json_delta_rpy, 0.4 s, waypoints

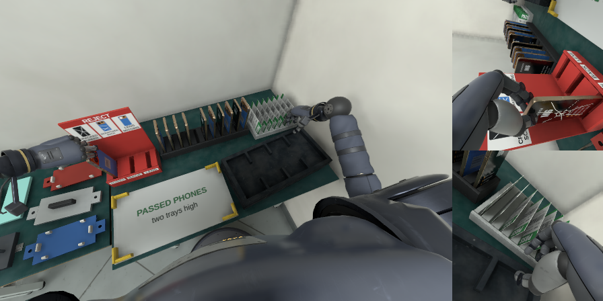R 483 -434 98, 0 0 -100, 99 16 0, 18, tips 15 24 124, 15 70 125, 6 43 75, -10 40 67, -21 39 60. L 512 324 204, 62 -2 -79, -3 100 -5, 5, tips 15 -37 124, 24 -57 125, 7 -57 125, -10 -43 56, -22 -42 51. Base. Camera 116 -20 674, 50 -15 -85, -29 -96 0

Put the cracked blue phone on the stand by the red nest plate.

{"right": {"position": {"x": -0.2, "y": -0.3, "z": 0.0}, "thumb": {"thumb_x": 0.4, "thumb_y": -0.4, "thumb_z": -0.4}, "index": {"index_x": -0.4, "index_y": 0.1, "index_z": -0.3}, "middle": {"middle_x": -0.1, "middle_y": 0.0, "middle_z": 0.1}, "ring": {"ring_x": -0.3, "ring_y": 0.1, "ring_z": -0.3}, "little": {"little_x": 0.2, "little_y": 0.2, "little_z": -0.5}}, "left": {"position": {"x": 0.3, "y": -0.1, "z": -4.0}, "rotation": {"roll": 0.0, "pitch": 0.2, "yaw": -0.2}, "grip": 0.00, "thumb": {"thumb_x": 0.4, "thumb_y": -12.1, "thumb_z": -4.0}, "index": {"index_x": -1.3, "index_y": 5.6, "index_z": -2.1}, "middle": {"middle_x": -0.6, "middle_y": 6.9, "middle_z": -3.0}, "ring": {"ring_x": -0.1, "ring_y": -0.3, "ring_z": 0.0}, "little": {"little_x": 0.4, "little_y": 0.0, "little_z": -0.1}}}
